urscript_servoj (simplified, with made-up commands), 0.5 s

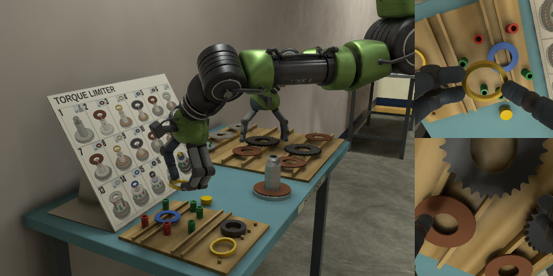R joints -16 -13 97 20 -48 150, 415 -95 58, -1 1 -100, -79 -61 0, 116, tips 0 -67 145, 12 66 146, -12 66 146. L joints 43 -12 101 39 -68 102, 391 422 95, 10 11 -99, 91 -41 4, 35, tips 0 26 129, 12 -26 131, -12 -26 131. Torso joints 838. Base. Camera 14 1018 392, 46 -85 -28, -88 -47 0
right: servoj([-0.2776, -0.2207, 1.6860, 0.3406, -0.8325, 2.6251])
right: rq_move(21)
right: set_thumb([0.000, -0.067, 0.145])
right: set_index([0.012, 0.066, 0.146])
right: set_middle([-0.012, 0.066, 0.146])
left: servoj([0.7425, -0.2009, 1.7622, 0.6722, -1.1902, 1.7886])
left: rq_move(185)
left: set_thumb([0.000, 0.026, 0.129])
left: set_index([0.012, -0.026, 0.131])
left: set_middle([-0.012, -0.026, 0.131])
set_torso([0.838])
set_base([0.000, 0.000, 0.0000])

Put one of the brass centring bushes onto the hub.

right: servoj([-0.1051, -0.1904, 1.6541, 0.3184, -0.8242, 2.6477])
right: rq_move(20)
right: set_middle([-0.012, 0.067, 0.146])
left: servoj([0.4894, -0.3406, 1.9920, 0.6312, -1.1303, 1.9332])
left: rq_move(215)
left: set_thumb([0.000, 0.017, 0.126])
left: set_index([0.012, -0.019, 0.128])
left: set_middle([-0.012, -0.019, 0.128])
set_base([0.000, 0.000, -0.0001])
